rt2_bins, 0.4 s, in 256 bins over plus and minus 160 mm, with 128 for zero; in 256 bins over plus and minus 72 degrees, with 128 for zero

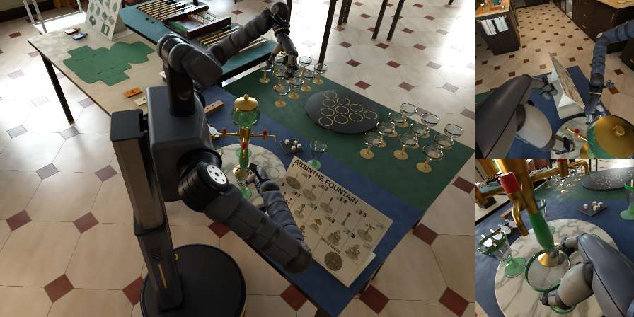R 278 124 134, -56 53 -64, 70 71 -2, 55, tips 14 11 125, 24 82 125, 6 79 125, -10 43 56, -22 42 51. L 431 280 521, -42 -27 -87, -54 84 0, 80, tips 15 1 125, 24 -94 126, 7 -94 125, -10 -41 66, -21 -40 59. Base. Camera 10 -814 1193, 17 69 -70, 97 -23 2

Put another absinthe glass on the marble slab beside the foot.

0 128 128 123 128 128 128 104 127 118 129 129 134 129 128 133 129 128 128 128 128 128 128 128 128 128 128 128 128 42 128 128 128 128 128 128 128 128 128 128 128 128 128 128 128 128 128 128
